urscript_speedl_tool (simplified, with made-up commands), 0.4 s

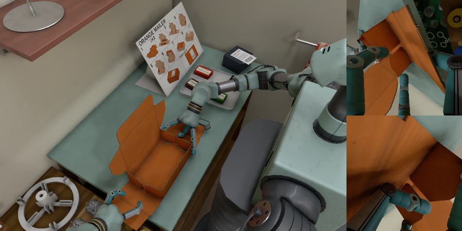R 13 929 628, -43 64 -63, -30 -76 -57, 142, tips 0 32 99, 87 49 137, -97 60 125. L -155 872 344, 40 61 68, -31 79 -53, 61, tips 0 39 147, 33 -19 147, -33 -19 147. Base. Camera 933, 0 76 64, 100 1 0

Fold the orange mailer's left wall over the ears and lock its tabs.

right: speedl(in_tool([0.000, 0.000, 0.000, 0.00, 0.00, 0.00]), a=5)
right: rq_move(14)
right: set_thumb([0.000, 0.000, 0.000])
right: set_index([0.000, 0.000, 0.000])
right: set_middle([0.000, 0.000, 0.000])
left: speedl(in_tool([-0.001, -0.154, -0.015, 0.16, 0.00, 0.00]), a=5)
left: rq_move(147)
left: set_thumb([0.000, 0.000, 0.000])
left: set_index([0.000, 0.000, 0.000])
left: set_middle([0.000, 0.000, 0.000])
set_base([0.000, 0.000, 0.000])
